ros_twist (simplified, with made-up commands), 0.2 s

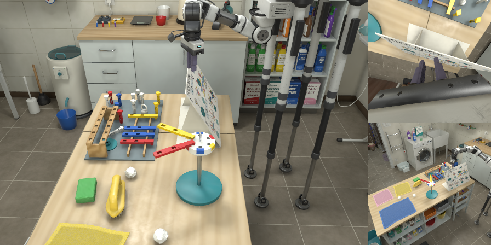R 634 394 1169, 0 0 -100, 40 -92 0, 23. Base. Camera 762 1626 1741, -6 -82 -57, -100 8 -1

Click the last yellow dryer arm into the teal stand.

twist: {linear: {x: 0.000, y: 0.000, z: 0.000}, angular: {x: 0.00, y: 0.00, z: 0.00}}
gripper: {position: 0.023}
cmd_vel: {linear: {x: 0.000, y: -0.069}, angular: {z: 0.00}}
